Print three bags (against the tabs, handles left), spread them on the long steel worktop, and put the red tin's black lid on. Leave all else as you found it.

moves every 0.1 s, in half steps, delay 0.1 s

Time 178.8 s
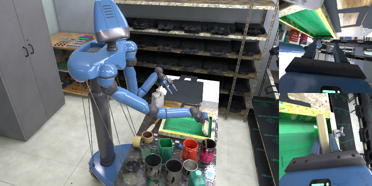C533 R629812612562569537578443475026e513759583 L567778669553562442573500568055e479794681

R490522503500500504500
R464518510503500512500
R439516517505500520500
R427516522505500524500
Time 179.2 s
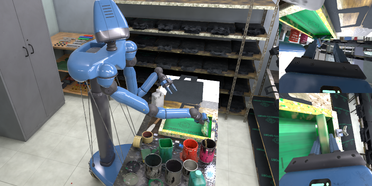C533 R627813613562569537578443475026e512761583 L566778669553562442573500568055e479794681

R425516524507498526500
R423516524507498526500
R423516524507500526500
R423518524507500526500
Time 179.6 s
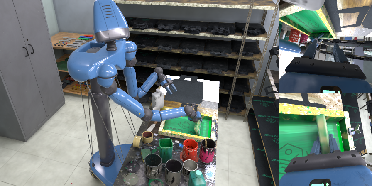C533 R612813617553575540585455473026e502771583 L566778669553562442573500568055e479794681

R423518524507498526500
R423518524507498528500
R423518524507498528500
R423518524507500528500
